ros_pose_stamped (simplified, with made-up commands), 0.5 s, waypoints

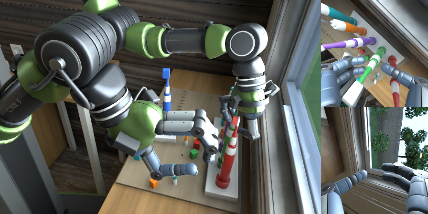R 501 -300 341, 89 -15 -43, 43 -3 90, 29, tips 0 -24 129, 12 23 131, -12 23 131. L 620 -39 194, -4 28 -96, 40 -87 -28, 31, tips 0 22 128, 12 -27 130, -12 -25 130. Base. Camera 446 -545 623, -4 80 -60, 100 5 1
right_pose: {position: {x: 0.5014, y: -0.2999, z: 0.3411}, orientation: {x: 0.634, y: 0.558, z: 0.337, w: 0.417}}
right_gripper: {position: 0.0294}
right_thumb: {thumb_x: 0.0000, thumb_y: -0.0237, thumb_z: 0.1294}
right_index: {index_x: 0.0115, index_y: 0.0229, index_z: 0.1308}
right_middle: {middle_x: -0.0115, middle_y: 0.0229, middle_z: 0.1308}
left_pose: {position: {x: 0.6202, y: -0.0392, z: 0.1938}, orientation: {x: -0.968, y: -0.205, z: -0.008, w: 0.144}}
left_gripper: {position: 0.0311}
left_thumb: {thumb_x: 0.0000, thumb_y: 0.0224, thumb_z: 0.1282}
left_index: {index_x: 0.0115, index_y: -0.0265, index_z: 0.1301}
left_middle: {middle_x: -0.0115, middle_y: -0.0250, middle_z: 0.1297}
base: {forward: 0.0000, left: 0.0000, turn_left: 0.000}

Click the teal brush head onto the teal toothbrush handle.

right_pose: {position: {x: 0.5015, y: -0.2995, z: 0.3410}, orientation: {x: 0.634, y: 0.558, z: 0.337, w: 0.417}}
right_gripper: {position: 0.0290}
right_thumb: {thumb_x: 0.0000, thumb_y: -0.0236, thumb_z: 0.1296}
right_index: {index_x: 0.0115, index_y: 0.0227, index_z: 0.1311}
right_middle: {middle_x: -0.0115, middle_y: 0.0227, middle_z: 0.1311}
left_pose: {position: {x: 0.6202, y: -0.0392, z: 0.2288}, orientation: {x: -0.968, y: -0.205, z: -0.009, w: 0.144}}
left_gripper: {position: 0.0334}
left_thumb: {thumb_x: 0.0000, thumb_y: 0.0254, thumb_z: 0.1296}
left_index: {index_x: 0.0115, index_y: -0.0252, index_z: 0.1306}
left_middle: {middle_x: -0.0115, middle_y: -0.0247, middle_z: 0.1307}
